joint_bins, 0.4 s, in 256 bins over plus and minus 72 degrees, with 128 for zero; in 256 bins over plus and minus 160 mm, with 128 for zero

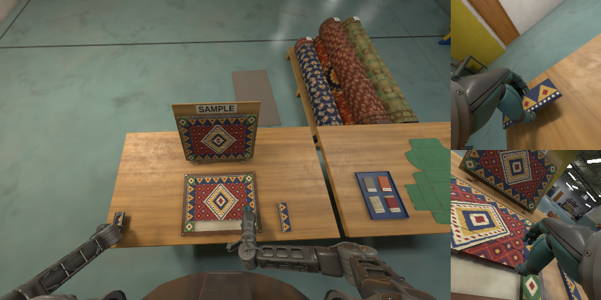R joints 4 35 -94 104 -45 -85 113, 182 -103 862, 19 -4 -98, 97 -17 19, 56, tips 15 11 124, 24 82 125, 6 82 125, -10 40 65. L joints -47 62 -16 97 2 -59 145, 125 581 843, 0 1 -100, 2 -100 -1, 45, tips 15 -16 124, 24 -76 125, 6 -76 125, -10 -40 60. Torso joints 598. Base. Head 0 69. Camera 216 0 1737, 36 0 -93, 0 -100 0

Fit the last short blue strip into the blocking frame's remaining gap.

121 133 141 132 140 117 144 148 128 128 128 128 128 128 128 128 128 128 128 128 125 127 119 147 103 117 126 80 128 128 128 128 128 128 128 128 128 128 127 127 128 128 128 128 128 128
